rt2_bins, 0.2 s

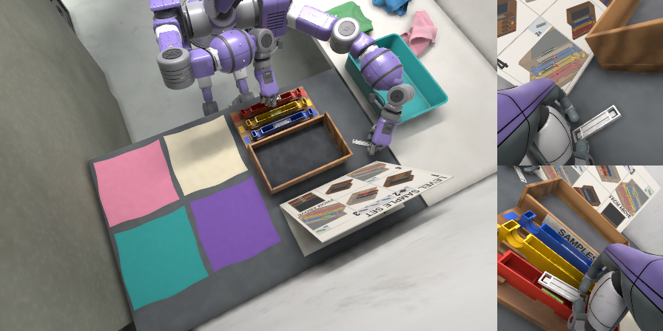R 441 81 70, 3 -11 -99, 99 11 2, 6, tips 18 32 107, 18 60 109, 6 45 64, -10 42 58. L 703 426 1, 1 -1 -100, -88 47 -1, 17, tips 17 -25 106, 17 -69 108, 6 -44 74, -10 -40 66. Base. Camera 938 -177 933, -29 13 -95, 30 95 4

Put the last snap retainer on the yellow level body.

0 128 128 128 128 128 128 255 128 128 128 128 128 128 128 128 128 128 128 128 128 128 126 128 126 128 210 128 128 128 128 128 128 128 128 128 128 128 128 128 128 128
